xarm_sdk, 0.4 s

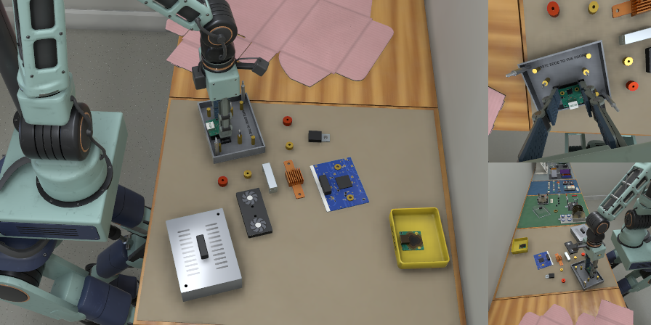R 309 168 46, 0 0 -100, 30 -95 0, 40. Base. Camera 417 -712 1176, -4 56 -82, 100 6 -1
arm.set_servo_cartesian([308.9, 168.1, 45.7, 180.0, -0.1, 17.8])
arm.set_gripper_position(246)
base.move(0.0, 0.0, 0.0)

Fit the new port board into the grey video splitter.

arm.set_servo_cartesian([308.8, 168.2, 38.8, 180.0, -0.1, 17.7])
arm.set_gripper_position(212)
base.move(-0.1, 0.0, 0.0)
